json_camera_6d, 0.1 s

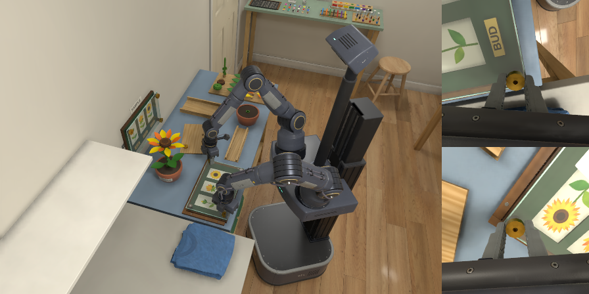R -55 68 1713, -3 69 72, 41 66 -63, 26. L 16 305 1488, -2 70 72, 82 43 -39, 24. Base. Camera 1335, 2 -69 -72
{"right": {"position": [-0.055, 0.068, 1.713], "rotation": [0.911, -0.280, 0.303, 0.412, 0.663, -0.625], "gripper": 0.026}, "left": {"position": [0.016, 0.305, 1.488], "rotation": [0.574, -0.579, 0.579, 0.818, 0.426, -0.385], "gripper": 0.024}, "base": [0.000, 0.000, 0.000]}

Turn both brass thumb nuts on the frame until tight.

{"right": {"position": [-0.054, 0.068, 1.714], "rotation": [0.915, -0.272, 0.297, 0.402, 0.666, -0.628], "gripper": 0.000}, "left": {"position": [0.017, 0.304, 1.488], "rotation": [0.578, -0.578, 0.576, 0.816, 0.429, -0.388], "gripper": 0.000}, "base": [0.000, 0.000, 0.000]}
